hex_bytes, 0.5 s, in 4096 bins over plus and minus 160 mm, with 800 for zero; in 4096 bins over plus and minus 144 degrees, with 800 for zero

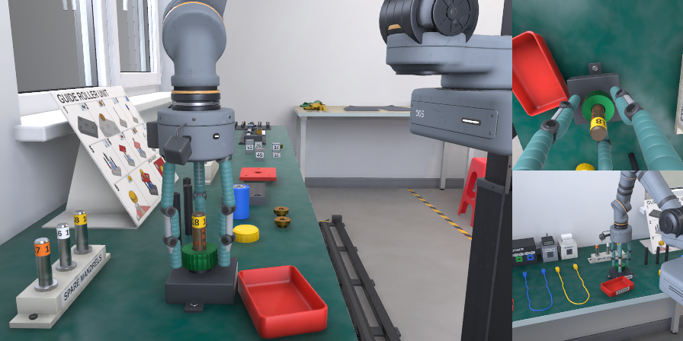R -78 245 599, 0 100 0, -82 0 -58, 59. Base. Camera 1082, 0 21 98, 100 0 0

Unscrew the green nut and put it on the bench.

7F97F68038007FEA60B31800800800
